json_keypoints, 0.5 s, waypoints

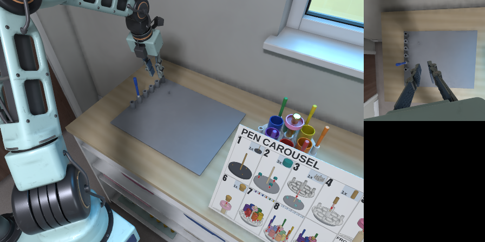R 569 211 229, 25 5 -97, 25 -97 1, 23. Base. Camera -7 -331 822, 53 40 -74, 57 -82 -4
{"arm": {"points": [538.5, 204.3, 345.0, 563.1, 231.9, 228.8, 574.0, 189.9, 229.3]}, "base": [0.0, 0.0, 0.000]}

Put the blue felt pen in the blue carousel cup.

{"arm": {"points": [535.8, 323.9, 293.8, 557.9, 354.6, 177.9, 572.8, 313.8, 178.1]}}
